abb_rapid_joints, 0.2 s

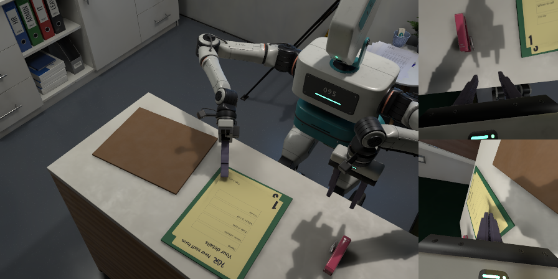R joints 106 54 -102 111 -112 33 127, 606 -112 34, 70 51 -50, -40 -30 -87, 2. L joints 118 41 -91 86 -73 105 -129, 489 229 78, 7 0 -100, 5 -100 0, 60. Torso joints 96. Base. Camera 1230 355 1026, -52 -44 -73, -63 77 -1
T_ROB_R: MoveAbsJ [106.1,54.2,-101.7,111.0,-111.6,33.5,126.6], vmax, fine, tool0;
T_ROB_R: g_MoveTo 1.7;
T_ROB_L: MoveAbsJ [118.0,40.9,-91.2,86.4,-72.6,105.2,-129.3], vmax, fine, tool0;
T_ROB_L: g_MoveTo 59.9;
Set_torso [95.9];
Set_base [0.0,0.0,0.0];

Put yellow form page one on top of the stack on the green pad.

T_ROB_R: MoveAbsJ [106.3,56.1,-101.6,112.7,-111.5,33.9,126.2], vmax, fine, tool0;
T_ROB_R: g_MoveTo 0.0;
